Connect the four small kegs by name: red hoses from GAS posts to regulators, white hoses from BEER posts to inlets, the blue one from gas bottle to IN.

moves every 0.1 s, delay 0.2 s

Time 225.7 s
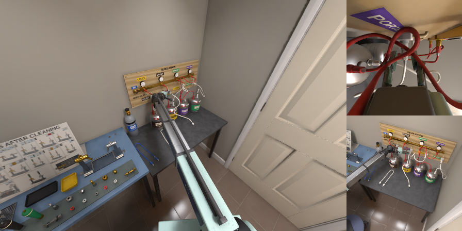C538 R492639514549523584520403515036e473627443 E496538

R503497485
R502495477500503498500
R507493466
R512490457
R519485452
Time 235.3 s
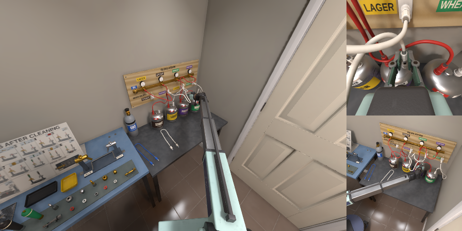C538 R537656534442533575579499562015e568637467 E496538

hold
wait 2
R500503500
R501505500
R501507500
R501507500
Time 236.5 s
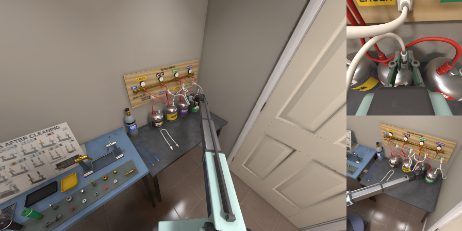C538 R537661535442533575579499562015e567641468 E496538

R500509500
R500510500
R500511501498500499500
R500513501
R500512502
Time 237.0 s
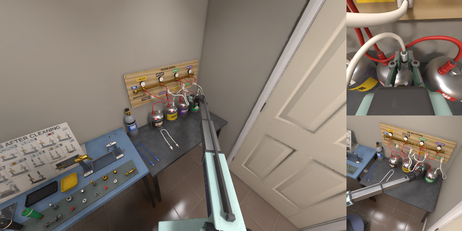C538 R537662535442532575579499561015e567643468 E496538

R500512502
R500514502498500498500
R500515502
R500517503497499498500
R500519503
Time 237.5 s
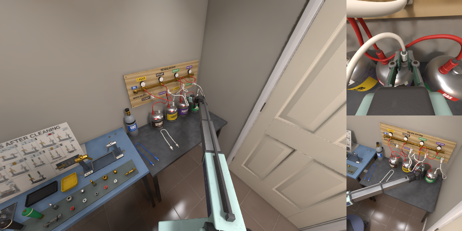C538 R537663536442532575579499562015e567644469 E496538

R500520504
R500522504497500497500
R499523504
R500522504
R500525504
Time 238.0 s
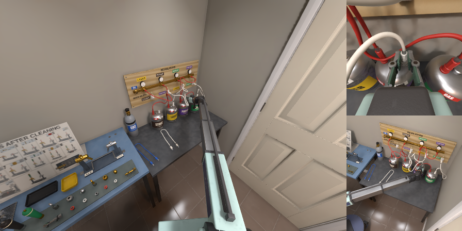C538 R537665536441532574578499562015e567646470 E496538

R500527504
R500505504499500500500
hold
hold
hold
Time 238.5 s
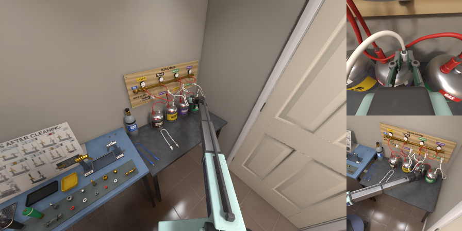C538 R537665536441531575579499562015e567647469 E496538

hold
hold
R500501501
R499498500
R499497499500500500500
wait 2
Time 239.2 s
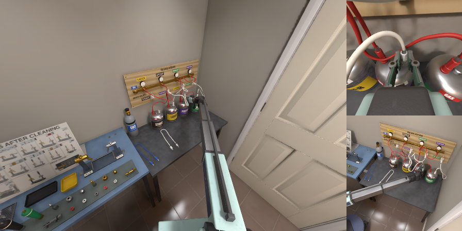C538 R537665535441532575579499562014e567645468 E496538

hold
R500499499500500500500
hold
hold
hold
R500499499500500500521
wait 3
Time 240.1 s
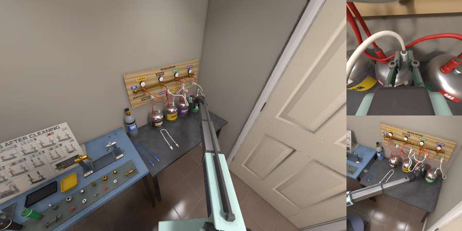C538 R537665535442532575579499562018e567645468 E496538

hold
hold
R500501499
R502500496
R506500490
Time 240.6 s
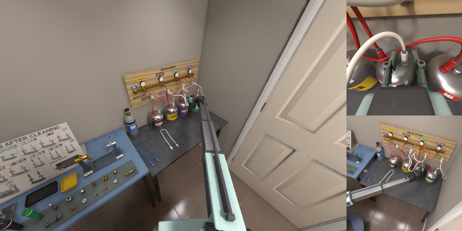C538 R537664535442532575579499562035e567645468 E496538

R514501481
R523502471498501501500
R531504462494502503500
R535504455488504506500
R537505452480508509500
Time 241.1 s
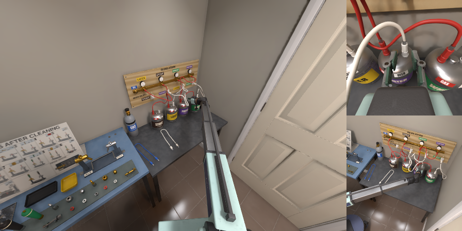C538 R542665527442533574579501561036e571645462 E496538

R537505452473512512500
R537504453467516514500
R534504455464518515500
R531503455463521515500
R523505456463524515500
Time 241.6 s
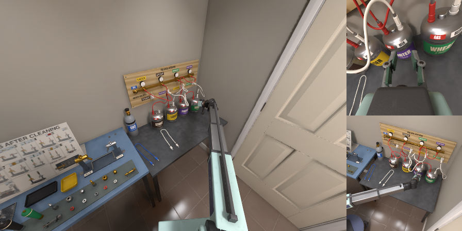C538 R558667506446549569584533542036e583639444 E496538

R510507456463526513500
R496508457464528512500
R480510457465530510500
R470512457466532508500
R464513457468534507500
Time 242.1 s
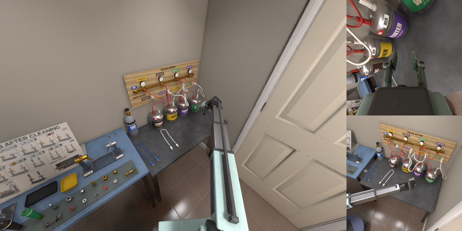C538 R564670487457573553579559483036e585629433 E496538

R463513458469535505500
R462513458470536503500
R461513458472537501500
R462514457473539500500
R462514457475540498500
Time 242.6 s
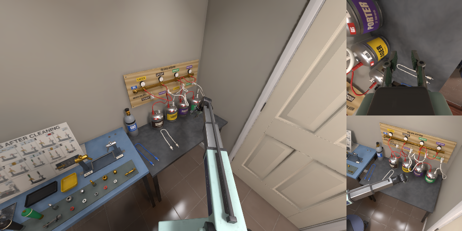C538 R548675468472591532548542423036e564625426 E496538

R463514458476541496500
R462514458478541493500
R462514458479541491500
R462514458481541489500
R462513458482542487500
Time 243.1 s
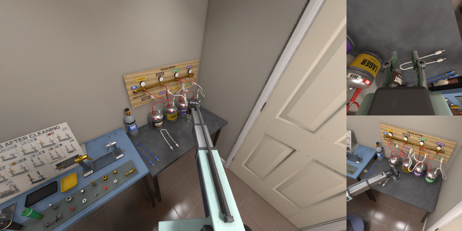C538 R532682449490599508493507401036e541626420 E496538

R462513458484542485500
R462514458486541484500
R465516460488538483500
R470520463490533484500
R478523470493526486500
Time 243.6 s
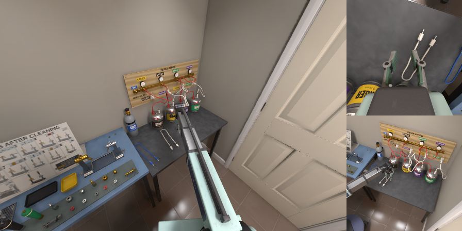C538 R515688430508598483435493425036e517631416 E496538

R487525477495517490500
R493524485497510495500
R498520491
R500514496
hold
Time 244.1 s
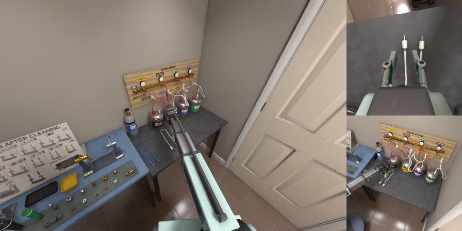C538 R507698419517594470414500449036e503642412 E496538

R500502500500500500500
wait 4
R501500500
hold
hold
R501500500
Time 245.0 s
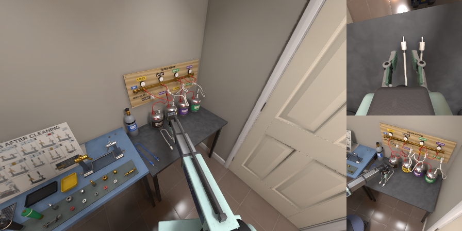C538 R507700418517594470414500450036e504645411 E496538

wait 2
R500503499
R501507498
R502513496500499500500
R503517495
R504521494500498500500
R504522494
